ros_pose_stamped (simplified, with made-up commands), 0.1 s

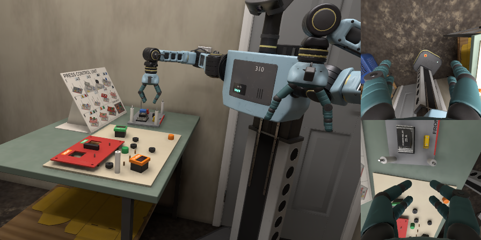R 248 -494 957, -1 1 -100, -81 59 2, 34, tips 19 -25 131, 19 25 131, -19 25 131, -19 -25 131. L 301 300 1092, 0 0 -100, 48 -88 0, 112, tips 19 66 131, 19 -66 131, -19 -66 131, -19 66 131. Base. Camera 894 606 1237, -59 -76 -28, -80 59 9
right_pose: {position: {x: 0.2482, y: -0.4941, z: 0.9569}, orientation: {x: 0.452, y: -0.892, z: -0.009, w: 0.002}}
right_gripper: {position: 0.0337}
right_thumb: {thumb_x: 0.0188, thumb_y: -0.0249, thumb_z: 0.1309}
right_index: {index_x: 0.0186, index_y: 0.0250, index_z: 0.1308}
right_middle: {middle_x: -0.0186, middle_y: 0.0251, middle_z: 0.1310}
right_ring: {ring_x: -0.0186, ring_y: -0.0250, ring_z: 0.1309}
left_pose: {position: {x: 0.3009, y: 0.2999, z: 1.0916}, orientation: {x: 0.969, y: 0.245, z: -0.001, w: 0.001}}
left_gripper: {position: 0.1117}
left_thumb: {thumb_x: 0.0186, thumb_y: 0.0661, thumb_z: 0.1311}
left_index: {index_x: 0.0186, index_y: -0.0661, index_z: 0.1310}
left_middle: {middle_x: -0.0186, middle_y: -0.0661, middle_z: 0.1310}
left_ring: {ring_x: -0.0186, ring_y: 0.0661, ring_z: 0.1310}
base: {forward: 0.0000, left: 0.0000, turn_left: 0.000}

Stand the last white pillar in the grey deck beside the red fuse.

right_pose: {position: {x: 0.2980, y: -0.4402, z: 0.9574}, orientation: {x: 0.520, y: -0.854, z: -0.009, w: -0.003}}
right_gripper: {position: 0.0339}
right_index: {index_x: 0.0186, index_y: 0.0252, index_z: 0.1308}
right_middle: {middle_x: -0.0186, middle_y: 0.0252, middle_z: 0.1310}
right_ring: {ring_x: -0.0186, ring_y: -0.0251, ring_z: 0.1309}
left_pose: {position: {x: 0.3010, y: 0.3000, z: 1.0915}, orientation: {x: 0.969, y: 0.246, z: -0.001, w: 0.001}}
